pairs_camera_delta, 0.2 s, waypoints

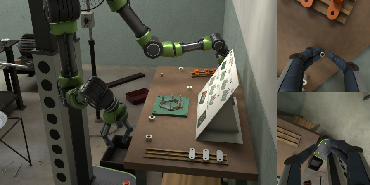R -80 180 1278, 3 90 44, -94 17 -29, 33, tips 0 -26 145, 12 24 146, -12 24 146. L 486 -84 1944, 2 90 44, 92 -19 35, 15, tips 0 17 145, 12 -16 147, -12 -16 146. Base. Camera 820, -3 -90 -44

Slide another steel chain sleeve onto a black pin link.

R: rotation rx=+0.1 ry=+0.0 rz=+0.0 grip=-1 thumb thumb_x=+0 thumb_y=+1 thumb_z=+0 index index_x=+0 index_y=+0 index_z=+0 middle middle_x=+0 middle_y=+0 middle_z=+0 | L: position x=+0 y=+5 z=+3 rotation rx=+0.1 ry=+0.0 rz=-0.1 grip=-8 thumb thumb_x=+0 thumb_y=-4 thumb_z=+0 index index_x=+0 index_y=+5 index_z=+0 middle middle_x=+0 middle_y=+4 middle_z=+0
